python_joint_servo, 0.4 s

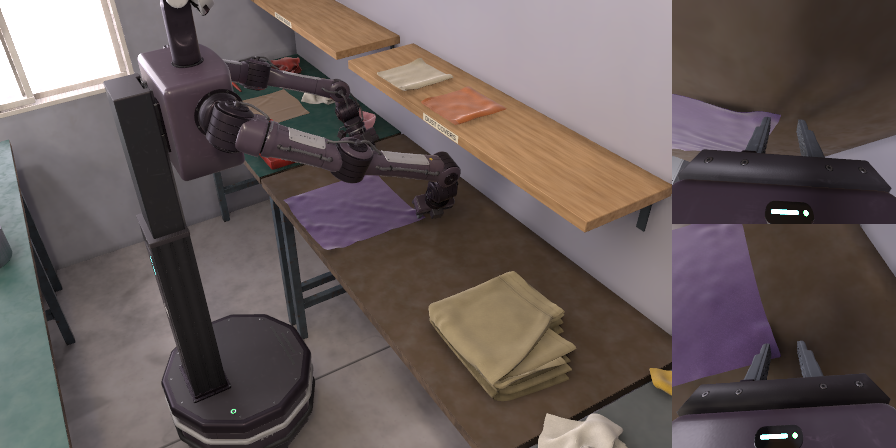R joints 64 24 -76 25 -62 24 9, 635 -219 18, 15 57 -81, 97 -23 1, 38. L joints 63 23 -80 42 -53 16 27, 635 106 22, 14 -57 -81, 98 22 2, 38. Torso joints 766. Base. Camera -274 -1549 1176, 33 73 -59, 89 -46 -7
right.servo_j([1.113, 0.426, -1.332, 0.434, -1.090, 0.423, 0.158])
right.gripper.move(0.038)
left.servo_j([1.097, 0.398, -1.396, 0.738, -0.924, 0.281, 0.464])
left.gripper.move(0.038)
torso.move(0.766)
base.move(0.000, 0.000, 0.000)

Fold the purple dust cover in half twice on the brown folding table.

right.servo_j([1.169, 0.381, -1.579, 0.299, -1.051, 0.795, 0.081])
left.servo_j([1.105, 0.421, -1.405, 0.691, -0.929, 0.471, 0.319])
